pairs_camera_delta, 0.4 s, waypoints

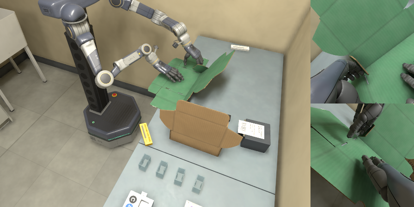R 77 -159 1393, 15 71 69, 91 18 -38, 31, tips 55 104 75, 26 143 96, 5 157 97, -18 145 97, -39 121 88. L 230 -239 1374, -1 67 75, -86 -39 34, 69, tips 15 -5 125, 21 -88 125, 4 -89 125, -12 -90 121, -28 -91 108. Base. Camera 1783, 0 -67 -74

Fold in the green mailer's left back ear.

R: position x=+0 y=+0 z=+0 rotation rx=+0.0 ry=-0.1 rz=+0.0 grip=-1 index index_x=+0 index_y=+0 index_z=+1 middle middle_x=-1 middle_y=-3 middle_z=+4 ring ring_x=+0 ring_y=+0 ring_z=+0 little little_x=-1 little_y=+2 little_z=-3 | L: position x=-30 y=-14 z=-8 rotation rx=+0.4 ry=+4.9 rz=+5.9 grip=-30 thumb thumb_x=+0 thumb_y=-15 thumb_z=+0 index index_x=+0 index_y=+16 index_z=+0 middle middle_x=+0 middle_y=+16 middle_z=+0 ring ring_x=+0 ring_y=+16 ring_z=+0 little little_x=+0 little_y=+16 little_z=+1 | base forward=+0 left=+0 turn_left=+0.0
